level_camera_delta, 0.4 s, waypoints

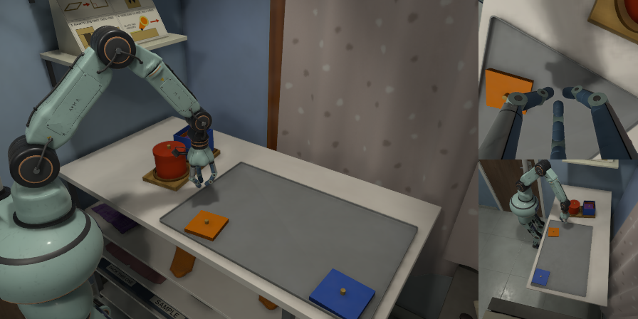R -146 766 1148, -1 100 0, 62 0 78, 17, tips 0 -17 147, 14 8 146, -14 8 146. Base. Camera 862, -1 51 86, 100 2 0

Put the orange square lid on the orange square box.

R525535361499505500501t500501500i500500500m500500500 B500500500
